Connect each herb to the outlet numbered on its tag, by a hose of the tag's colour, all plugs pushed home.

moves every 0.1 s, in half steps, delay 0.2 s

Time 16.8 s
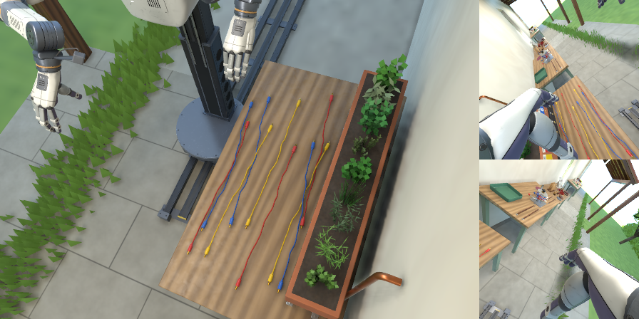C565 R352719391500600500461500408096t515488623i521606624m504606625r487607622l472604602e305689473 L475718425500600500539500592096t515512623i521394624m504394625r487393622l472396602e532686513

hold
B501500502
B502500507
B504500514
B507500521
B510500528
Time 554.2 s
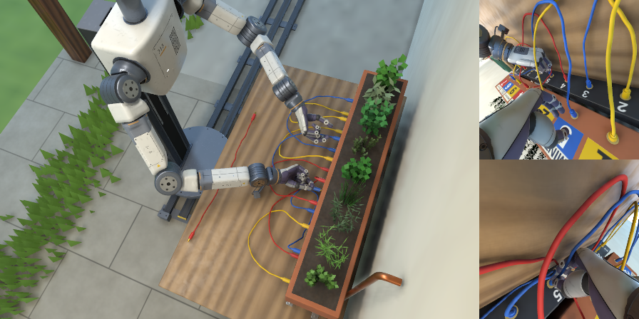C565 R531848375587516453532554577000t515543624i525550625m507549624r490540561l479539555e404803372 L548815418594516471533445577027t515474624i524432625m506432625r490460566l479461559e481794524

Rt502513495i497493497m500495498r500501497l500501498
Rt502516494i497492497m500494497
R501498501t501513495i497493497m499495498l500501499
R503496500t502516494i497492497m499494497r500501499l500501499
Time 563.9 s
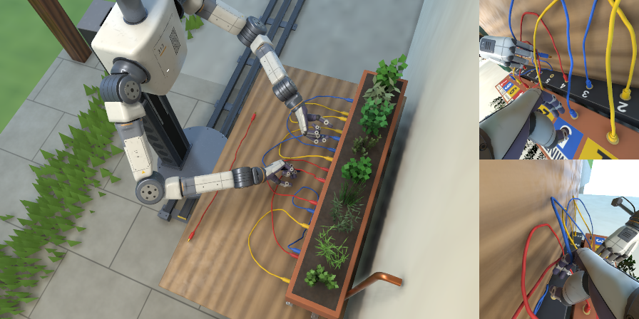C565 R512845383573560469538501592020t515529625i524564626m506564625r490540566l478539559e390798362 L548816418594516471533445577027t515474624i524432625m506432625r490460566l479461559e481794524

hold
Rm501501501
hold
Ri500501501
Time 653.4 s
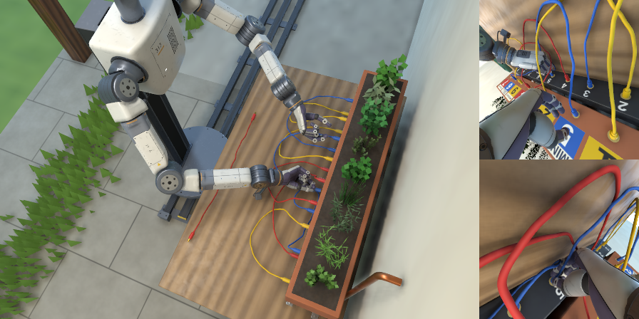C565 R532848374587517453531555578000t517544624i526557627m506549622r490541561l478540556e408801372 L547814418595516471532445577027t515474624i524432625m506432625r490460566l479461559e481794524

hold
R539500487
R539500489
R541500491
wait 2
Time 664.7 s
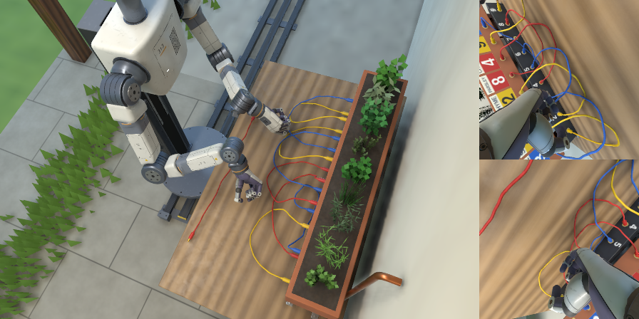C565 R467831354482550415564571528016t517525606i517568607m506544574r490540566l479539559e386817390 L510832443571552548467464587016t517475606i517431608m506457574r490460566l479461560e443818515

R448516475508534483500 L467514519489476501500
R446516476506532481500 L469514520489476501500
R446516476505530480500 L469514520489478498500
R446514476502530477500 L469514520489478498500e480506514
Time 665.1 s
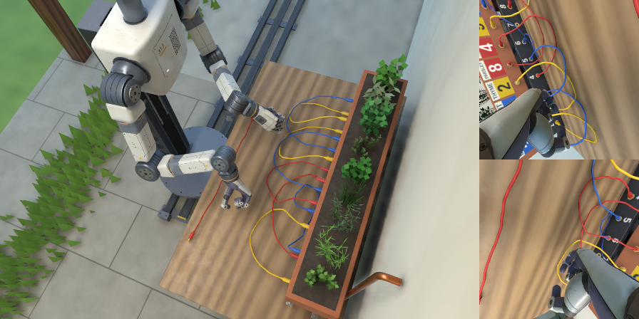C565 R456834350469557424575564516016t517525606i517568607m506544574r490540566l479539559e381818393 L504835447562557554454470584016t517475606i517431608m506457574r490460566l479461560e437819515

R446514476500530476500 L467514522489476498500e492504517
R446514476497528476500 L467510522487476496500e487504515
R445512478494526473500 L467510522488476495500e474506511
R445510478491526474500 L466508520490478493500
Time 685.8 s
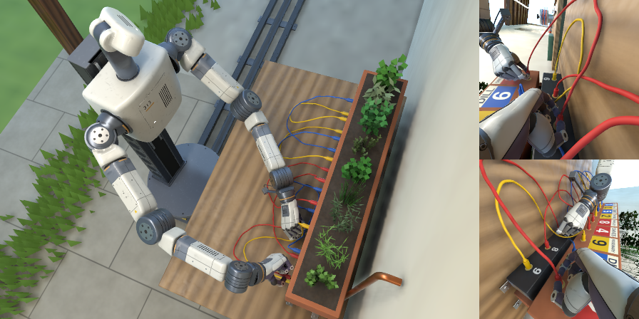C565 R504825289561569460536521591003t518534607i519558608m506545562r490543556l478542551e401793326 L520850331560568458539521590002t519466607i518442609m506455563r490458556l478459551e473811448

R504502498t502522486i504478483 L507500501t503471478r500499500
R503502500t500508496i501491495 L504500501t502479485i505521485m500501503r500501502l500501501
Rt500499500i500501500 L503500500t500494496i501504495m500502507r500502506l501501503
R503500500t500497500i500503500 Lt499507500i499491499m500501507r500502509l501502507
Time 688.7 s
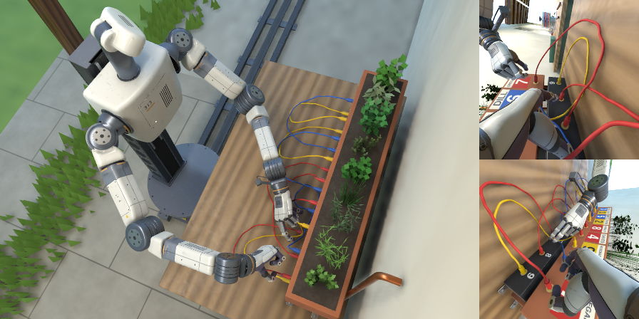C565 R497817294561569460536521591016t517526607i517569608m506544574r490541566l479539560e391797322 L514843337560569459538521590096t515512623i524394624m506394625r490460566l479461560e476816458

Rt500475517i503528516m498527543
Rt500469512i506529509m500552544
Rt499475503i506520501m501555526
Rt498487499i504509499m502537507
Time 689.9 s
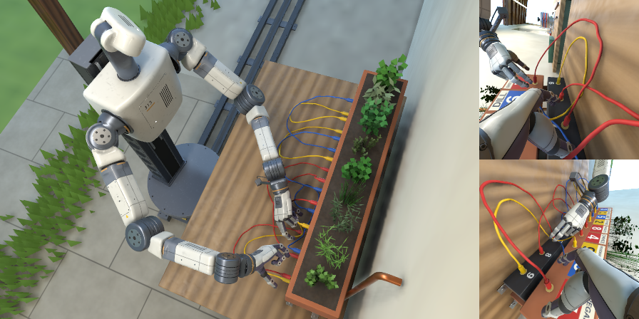C565 R497817294562567460535522591084t515497624i523594627m506598625r490541566l479539560e391797322 L514843337561568460539518590082t515500624i524403626m506402625r490460566l479461560e476816457

R497500500485494489500t500513500i500491500m500488500 L496498499514504475500t500486500i500510500m500512500
R497500500485494489500t500513500i500490500m500488500 L496502496514504475500t500487500i500511500m500512500
R497502500485494489500t500511500i500490500m500488500 L496500496513504477500t500490500i500511500m500512500
R496504499485494489500t500509500i500490500m500488500 L496500496513502477500t500492500i500512500m500512500
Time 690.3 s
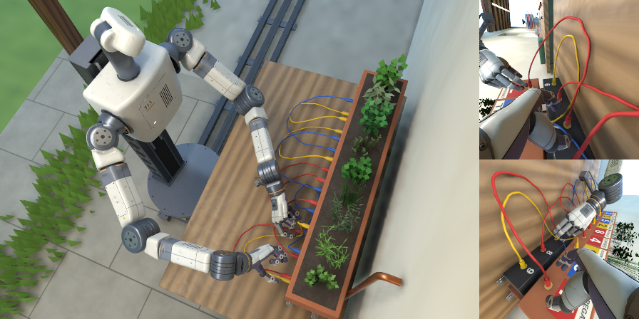C565 R497817294568558456534529590056t515513625i524585626m506583626r490541566l479539560e386800321 L513843337571561464543503590052t515484624i524417626m506417625r490460566l479461560e476815456

R496502499485494489500t500508500i500488500m500495500 L497500497514502475500t500501500i500502500m500501500
R496502499485494489500t500502500i500493500m500494500e477506496 L497500497514504475500t501492498i499505499m500504499r500500499l500500498
R499500499485494489500t500503500i500493500 L497500497513504477500t500499500i500503500m500501500r500501500l500500499
R499502499484494488500t500504499i500496499m500496499 L496500499513504477500t501491498i500508499m500507499r500500499l500500498
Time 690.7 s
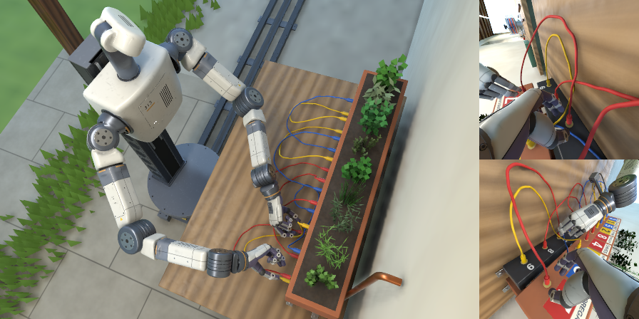C565 R496817294574548453533536587032t515524625i524572626m506571626r490541566l479539560e382803321 L513843337580551468544487589035t515477624i524427626m506427625r490460566l479461560e475814453

R497502500484494488500t500502500m500499500 L496500499514504475500t500501501i500503500m500503501r500500501l500500501
R496502499485494489500 L497500497514502475500t500496499i500503499m500502499r500499500l500500501
R497500497484494491500 L497502497513502477500t500488497i499506498m500505498r500499498l500499498
R497502497484494491500 L497502497513504477500t499502500i500499500m500501500r500500501l501500500
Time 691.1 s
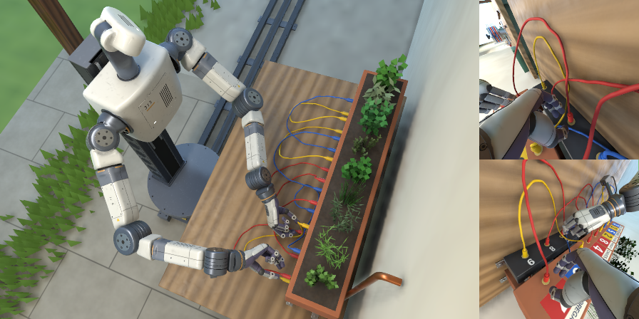C565 R496817294580535451532544584026t515526624i524567625m506567625r490541566l479539560e377805321 L513842336588537471542468585024t516472624i523434625m506432625r490460566l479461559e474813451

R496502499485494489500 L497502497513504477500m500499501r500500501l500500501
R496502499485494489500 L497500497513504477500
R497504497485496489500 L499502499513502477500t500504501
R499504499487496491500 L500504500512502478500
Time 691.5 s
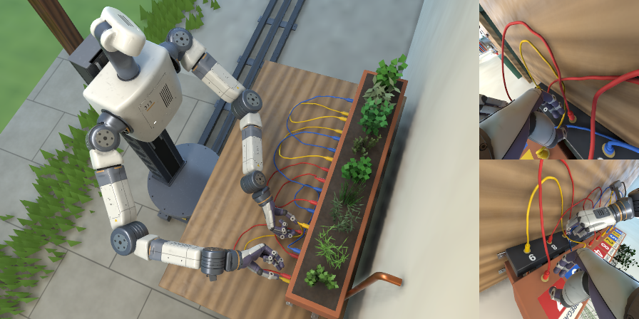C565 R496817293584525451532550581026t515526625i524567625m506567626r490541566l479539560e374807321 L512842336592526471538456581023t515472623i523433625m506433625r490460566l479461559e473813449

R501512499491496495500 L500510497508502485500
R504516498496498496500 L503518497e500496494
R504524498 L504524498e503492494
R505524497 L507524498e504492496
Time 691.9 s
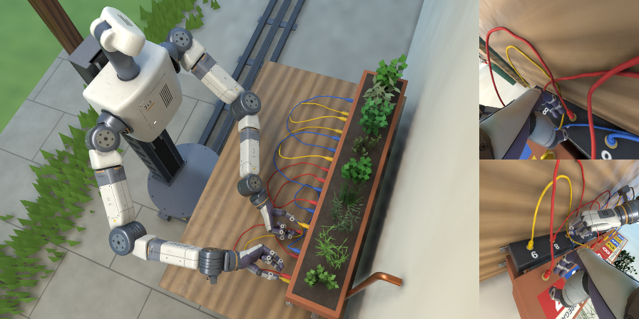C565 R496818293586517452532555577026t515526625i524567625m506567626r490541566l479539560e372809321 L512843335594516471533446577027t515474624i523433625m506433625r490459566l478461560e472812447

R507522498 L504522498e500494494
R506520500t500505500i500497501m500494500 L504520498t500495500i500503500m500504500e500496494
R503514500 L504512498e501492496
Rt500505500i500495500m500494500 L503508500t500495500i500503500m500504500e505492497
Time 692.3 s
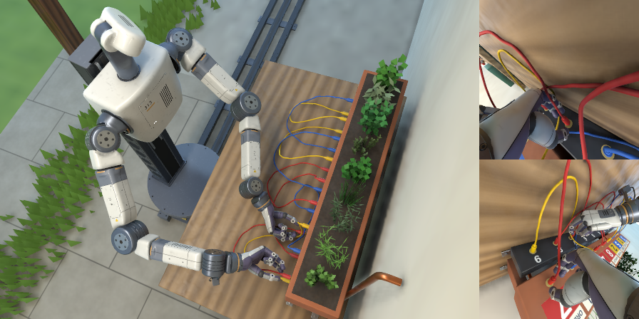C565 R497823292586516452533554577024t515527625i524566625m506566626r490541566l479539560e373811323 L513848335594516471533446577025t515473624i523433625m506433625r490459566l478461560e472811446

Rt500505500i500493500m500494500 Lt500496500i500503500m500504500e504494498
Rt500505500i500494500m500494500 Lt500496500i500503500m500504500
Rt500505500i500494500m500494500 Lt500496500i501503500m500504500
Rt500505500i500493500m500494500 Lt500496500i501503500m500504500
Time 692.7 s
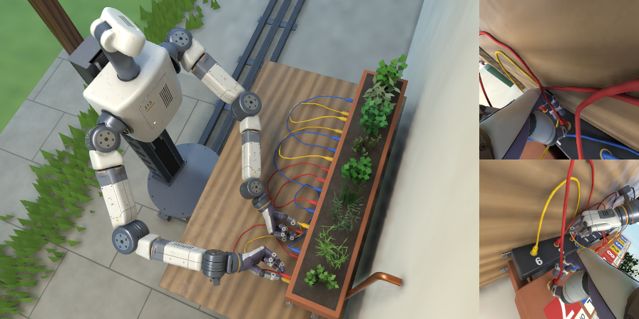C565 R497824292586516452533554577012t515533625i524560626m506559626r490541566l479539560e373812323 L514849335594516471533446577015t515468624i523437625m506438625r490459566l478461560e473810446

Rt500505500i500493500m500494500 L500500500t500496500i500503500m500504500
Rt500502500m500498499 Lt500496500i500504500m500505500e504490498
R500498497t500511496i499494497m500493496l500500499 L500496500t500496500i500504500m500505500
R501494499t501520493i497490496m499488494r500500497l501500497 L503494500t500496500i500504500m500499500
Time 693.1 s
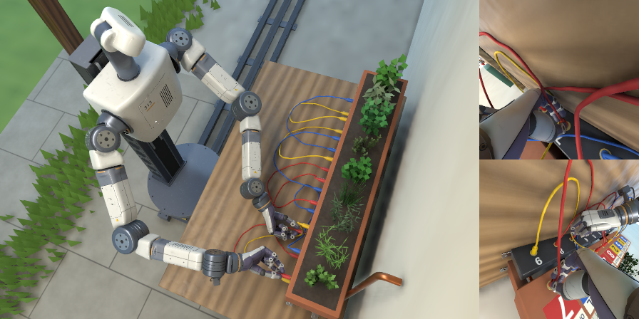C565 R497824293586516452533555577002t516537625i524553626m506554627r490541566l479539560e373812323 L514849335594516471533446577006t515463624i524441625m506443625r490459566l478461560e473809446

R505494497 L507496501t500501500i500504500m500499499
R510496495t501520493i497490496m499487494r500500497l501501497 L511498499
R512500492t502521491i497489495m499487493r500500497l501500497 L514500499t501491497i499503499m500506498r500500499l501500499
R515502492t502523490i497487495m499486493l500500498 L514504496t501483494i498505497m500510496r500500497l501500497
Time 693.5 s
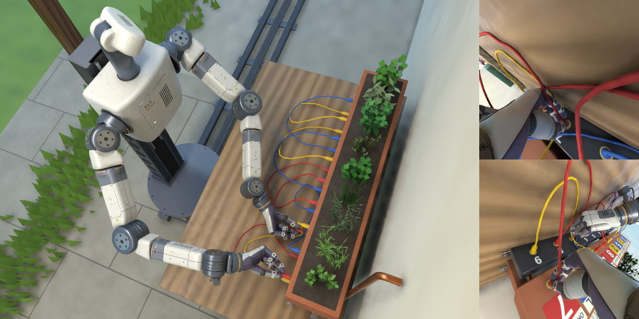C565 R497823292586516452532555577000t516539625i524552626m506554627r490541563l479539557e373811323 L514848335594516471533446577003t515462625i524445625m506443625r490459566l478461560e474808446

Rt502524490r500500497l500500498 Lt502480493i498507497m499511496
Rr500501497l500500498 Lt502479492i498508497m499512495r500500497l501500497
Rl500501498 Lt502477490i498509496m499514494r500500497l501500498
R511504499r500501497l500501498 Ll501500498
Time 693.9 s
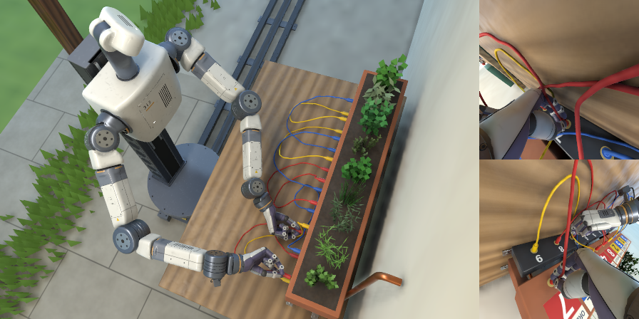C565 R498823291586516452533555577000t515546622i524550626m504545623r490541559l479539554e375811323 L515848334594516471533446577000t515459624i524445625m506442626r490460563l479461557e474808445

Lr500500497l500500498
Rr500501498l500501499 Ll500500498
Rt502516493l500501499 L514504499
Rr500501499l500501499 L515502498t502479491r500499497l500499498
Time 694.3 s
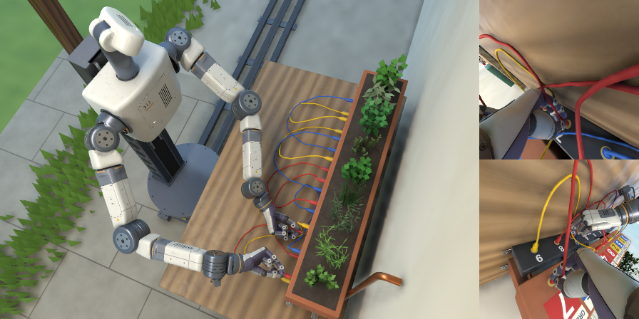C565 R498823291586516452533555577000t515547622i524550626m504545623r490541557l478540552e375811323 L515848334594516470533446577000t515459624i524445625m507442626r490460560l479461554e474808445

hold
Ri496489495 L517502499
L518502500
L519500503r499499499l500499499
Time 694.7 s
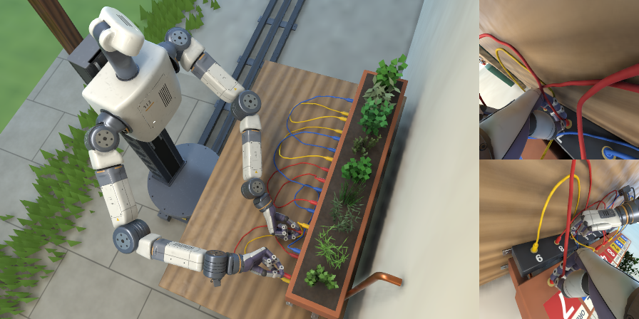C565 R498823291586516452533555577000t515547622i524550626m504545623r490542556l478541551e375811323 L515848334594516470534446577000t515458624i524445625m507442627r490459557l479460552e474807445

L520500505t502481492i498509497m498514494
L520502507
L520502507
L519504506t501485494i497508497m501507496r500499500
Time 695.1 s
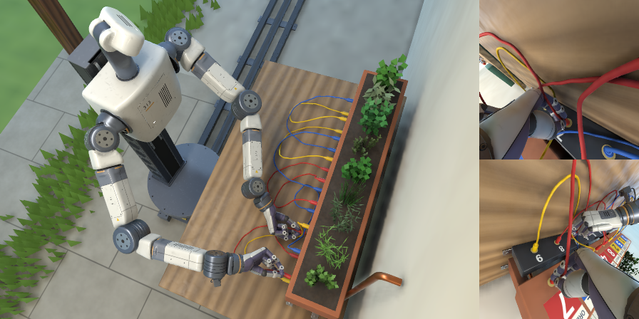C565 R498823291586516452533555577000t515547622i524550625m504545623r490542556l478541551e375811323 L515847334594516470534446577000t515458624i525445625m506444626r490458557l478459551e474807445

Lt501491497i498506498m501500500r500499501l500500501
Lt500496499i498504499m501498501r500500502l501501502
Lr500501503l501501503
Lr500501503l501501503
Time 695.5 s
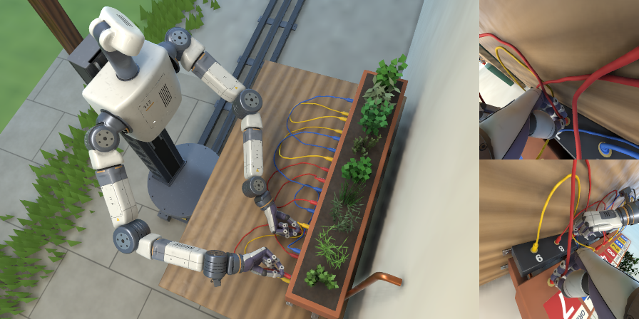C565 R498823291586516452533555577000t515547622i524550625m504545623r490542556l478541551e375811323 L516847335594516471533446577000t516456623i525443626m506451623r490458558l478459552e475807446

hold
L517504499r500500502
L523506499l500500501
L525506499
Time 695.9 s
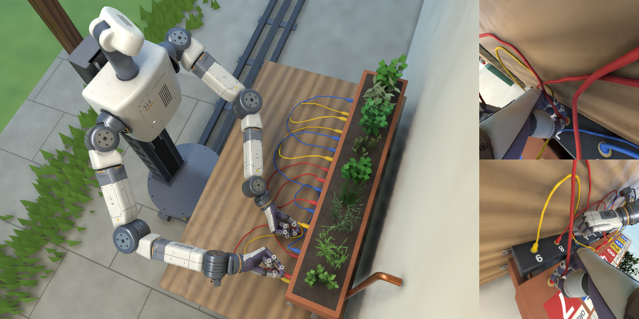C565 R498823291586516452533555577000t515547622i524550625m504545623r490542556l478541551e375811323 L516847335594516471533446577000t516456623i525442626m506450623r490459561l479460555e475807446

L528506498
L531506498
L534506498
hold
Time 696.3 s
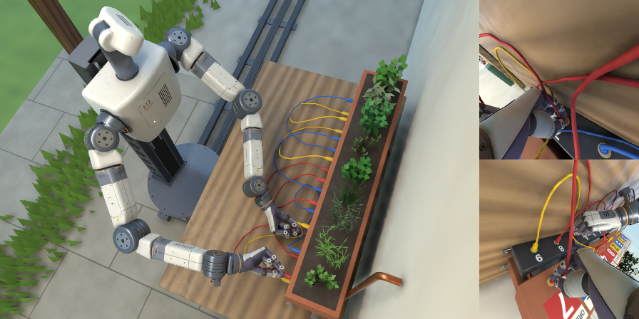C565 R498823291586516452533555577000t515547622i524550625m504545623r490542556l478541551e375811323 L516848335594517470534446577000t516456624i525442626m506451623r490458562l478460556e475807446

hold
L528506496
L525506493
L521506492
L518508492
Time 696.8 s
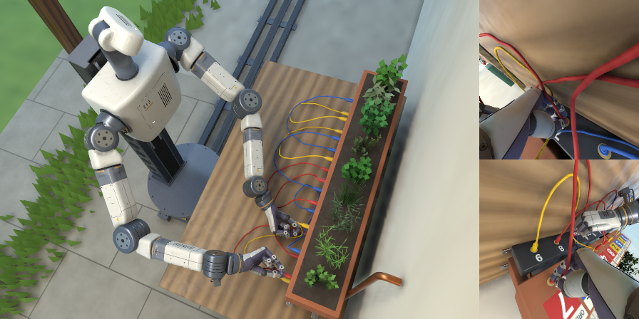C565 R498822291586515452533555577000t515547622i524550625m504545623r490542556l478541551e375811323 L516848335594517470534446577000t516456624i525442626m506451623r490458562l478460556e475807446

L518510495
L518512498
L518512500
L520514502
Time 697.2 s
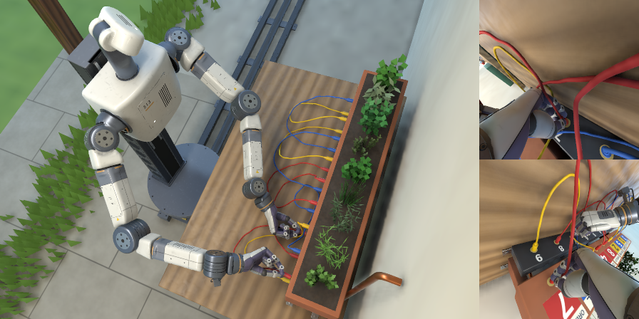C565 R498822291586516452533555577000t515547622i524550625m504545623r490542556l478541551e375811323 L516848334594516471533446577000t516457624i525443626m506451623r490458562l478460556e474807444

L521514503
L522514506
hold
hold
